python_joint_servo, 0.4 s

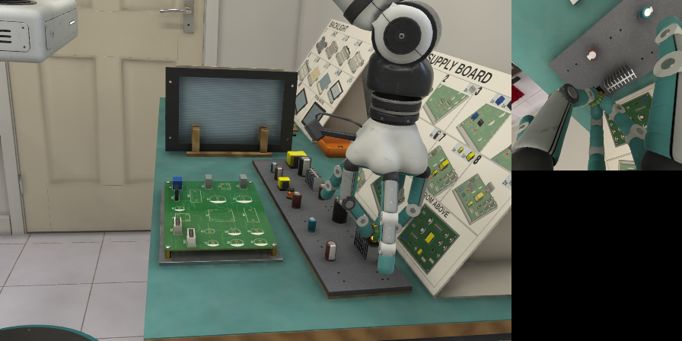R joints 33 60 68 1 51 -36, 638 -362 74, 0 0 -100, 100 5 0, 5, tips 0 -11 146, 101 -33 139, 6 9 146, -6 9 146, -100 -33 139. Torso joints 746. Base. Camera 366 -926 376, 17 92 -36, 99 -16 7
arm.servo_j([0.571, 1.055, 1.184, 0.011, 0.886, -0.625])
arm.gripper.move(0.005)
arm.move_thumb(0.000, -0.011, 0.146)
arm.move_index(0.101, -0.033, 0.139)
arm.move_middle(0.006, 0.009, 0.146)
arm.move_ring(-0.006, 0.009, 0.146)
arm.move_little(-0.100, -0.033, 0.139)
torso.move(0.746)
base.move(0.000, 0.000, 0.000)

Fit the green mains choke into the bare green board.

arm.servo_j([0.502, 0.845, 1.591, 0.011, 0.698, -0.545])
arm.gripper.move(0.000)
arm.move_thumb(0.000, 0.009, 0.133)
arm.move_index(0.091, -0.029, 0.144)
arm.move_middle(-0.004, -0.007, 0.135)
arm.move_ring(0.004, -0.006, 0.134)
arm.move_little(-0.094, -0.030, 0.144)
